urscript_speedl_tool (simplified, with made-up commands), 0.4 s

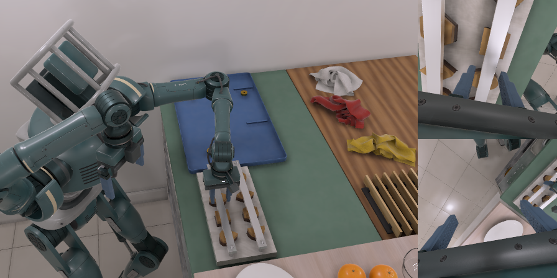R -195 796 727, 0 100 0, 47 0 88, 110. L 43 1154 958, -1 100 -3, -98 -1 -19, 42. Base. Camera 1239, 0 68 73, 100 0 0

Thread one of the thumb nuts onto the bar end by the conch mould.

right: speedl(in_tool([0.000, 0.000, 0.000, 0.00, 0.00, 0.00]), a=5)
right: rq_move(0)
left: speedl(in_tool([-0.245, -0.044, -0.050, 0.02, 0.00, -0.36]), a=5)
left: rq_move(158)
set_base([0.000, 0.000, 0.000])
